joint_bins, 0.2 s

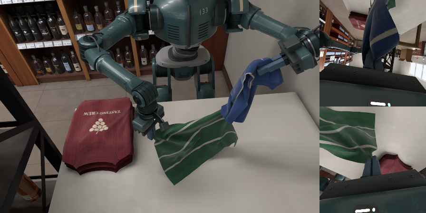R joints 99 31 -101 76 -81 86 -7, 554 -182 980, 0 0 -100, 77 -64 0, 3. L joints 80 42 -41 77 -59 92 131, 514 167 1217, 0 -86 -50, 100 -2 4, 3. Torso joints 395. Base. Camera 1060 -131 1678, -68 -2 -73, 4 100 -6

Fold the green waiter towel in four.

127 128 129 128 127 128 128 0 127 128 129 129 127 128 128 1 142 128 128 128
